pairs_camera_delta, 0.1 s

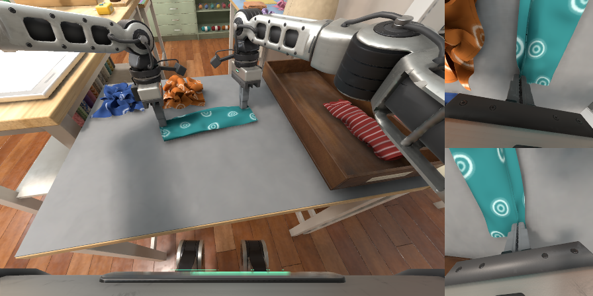R 69 -146 528, 3 74 67, -29 -63 72, 2. L -180 -80 478, 3 74 67, 29 64 -72, 3. Base. Head 0 53. Camera 351, 0 -61 -80

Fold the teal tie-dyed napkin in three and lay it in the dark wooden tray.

R: position x=+0 y=-4 z=-9 rotation rx=+1.5 ry=-0.4 rz=+0.3 grip=+3 | L: position x=+1 y=-4 z=-9 rotation rx=+1.0 ry=-0.4 rz=+0.3 grip=+3 | base forward=+0 left=+0 turn_left=+0.0
